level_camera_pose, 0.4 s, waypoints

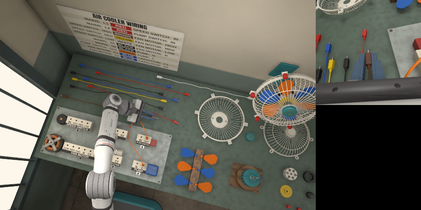R -26 1194 271, 81 57 -16, -28 13 -95, 11. Base. Camera 1255, 0 96 27, 100 0 0
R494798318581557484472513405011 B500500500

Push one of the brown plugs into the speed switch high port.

R483779316575566503460549422000
